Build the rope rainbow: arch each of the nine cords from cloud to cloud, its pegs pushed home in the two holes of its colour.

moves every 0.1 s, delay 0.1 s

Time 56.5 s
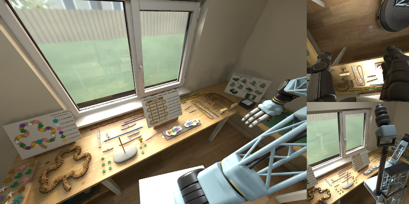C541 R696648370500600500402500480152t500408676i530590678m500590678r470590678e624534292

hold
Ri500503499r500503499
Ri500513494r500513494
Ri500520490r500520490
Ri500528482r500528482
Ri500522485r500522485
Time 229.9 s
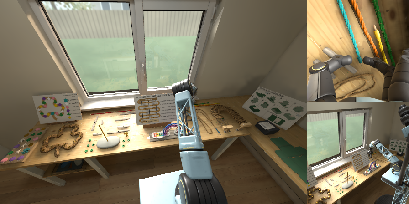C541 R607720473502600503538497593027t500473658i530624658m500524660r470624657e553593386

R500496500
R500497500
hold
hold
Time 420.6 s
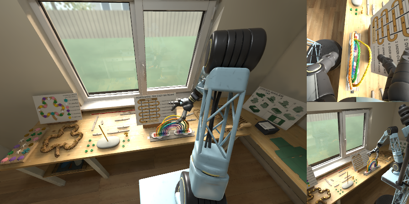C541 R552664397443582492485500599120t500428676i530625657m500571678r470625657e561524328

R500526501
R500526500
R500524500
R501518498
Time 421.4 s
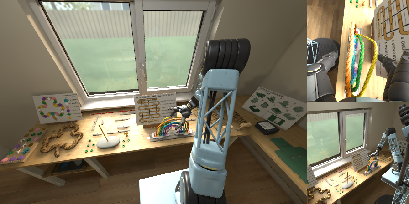C541 R552681395443582492485499599120t500428676i530625657m500571678r470625657e564531338

R502492484
R502492483
R503493482
R503494482
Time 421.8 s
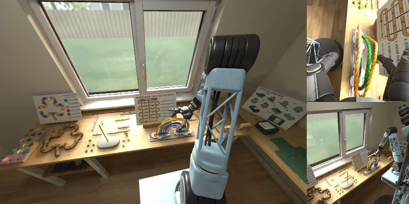C541 R553678388443582492485499599119t500428676i530625657m500570678r470625657e564527332

R502495482
R502496482
R503497483m500499501
R503498483
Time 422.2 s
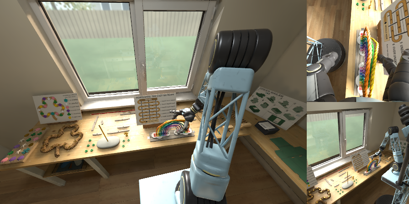C541 R555675381443582492485499599120t500428676i530625657m500571677r470625657e564524327

R502498485m500499501
R501499489
R501500493
R500501499
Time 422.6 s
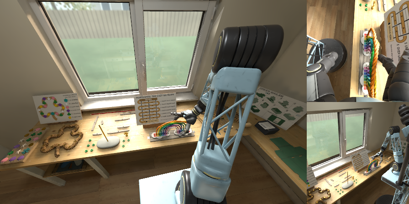C541 R556675375443582492485499599120t500428676i530625657m500571678r470625657e564522323

R499501505
R498501512
R498502516
R498502517
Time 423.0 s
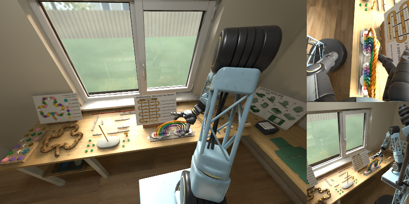C541 R555675376443582492485499599120t500428676i530625657m500571678r470625657e564523324

R498502516
R498501513
R498501509e496503506
Rm500498500
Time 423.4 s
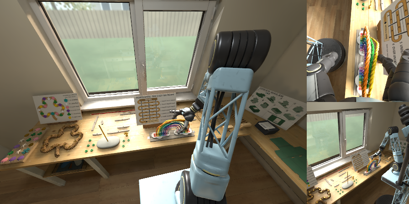C541 R554676383443582491485500599120t500428676i530625657m500571678r470625657e564525328

hold
hold
hold
hold
